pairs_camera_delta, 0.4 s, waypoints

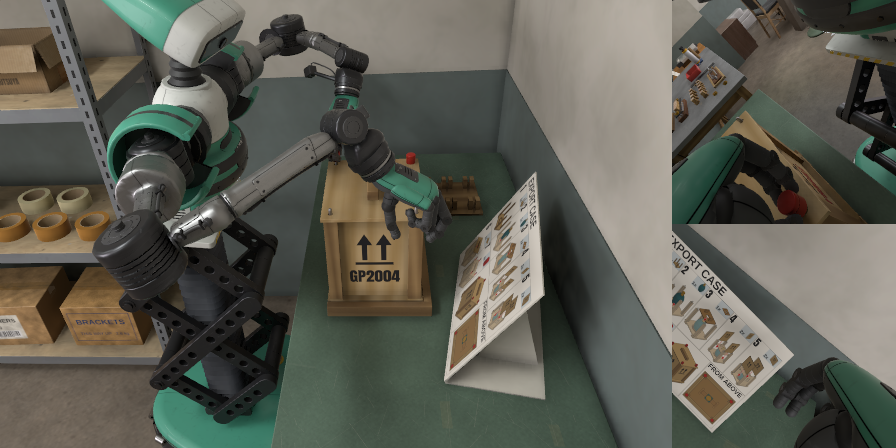R 126 12 893, 5 82 56, 100 -1 -8, 40, tips 15 19 124, 24 74 125, 6 74 125, -10 40 66, -21 40 59. L 1 -170 1320, 6 82 57, 32 -55 77, 14, tips 15 -31 124, 24 -62 125, 6 -58 125, -10 -43 56, -22 -42 51. Base. Camera 899, -6 -82 -57

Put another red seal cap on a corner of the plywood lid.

R: position x=+0 y=+0 z=+0 grip=-1 thumb thumb_x=+0 thumb_y=+0 thumb_z=+0 index index_x=+0 index_y=+0 index_z=+0 middle middle_x=+0 middle_y=+0 middle_z=+0 ring ring_x=+0 ring_y=+0 ring_z=+0 little little_x=+0 little_y=+0 little_z=+0 | L: position x=+0 y=+7 z=+5 grip=-13 thumb thumb_x=+1 thumb_y=-9 thumb_z=-2 index index_x=-1 index_y=+6 index_z=-2 middle middle_x=+0 middle_y=+5 middle_z=-2 ring ring_x=+0 ring_y=+0 ring_z=+0 little little_x=+0 little_y=+0 little_z=+0 | base forward=+0 left=+0 turn_left=+0.0
